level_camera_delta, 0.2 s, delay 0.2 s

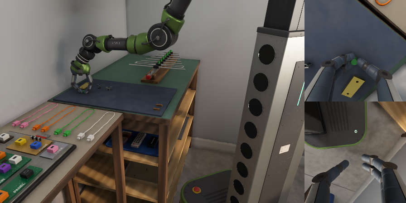R 599 705 1056, -4 99 11, -37 -12 92, 30, tips 0 -24 146, 12 23 147, -12 23 147. L -338 434 1058, 0 100 0, -98 0 -17, 6, tips 0 12 145, 12 -9 146, -12 -12 147. Base. Camera 1260, 0 42 91, 100 0 0

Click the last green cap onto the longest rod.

R500500500500500500499t500500501 L507448506500500500494t500494498i500503499m500506498 B500500500
